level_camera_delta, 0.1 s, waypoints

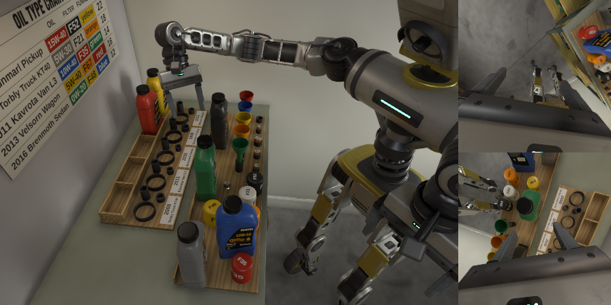R -118 514 713, 18 93 -33, -92 4 -39, 73. L 277 458 232, 0 100 0, -50 0 86, 110. Base. Camera 812, 0 69 72, 100 0 0

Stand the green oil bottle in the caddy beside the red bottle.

R544518448485457495500 L500500500 B500500500
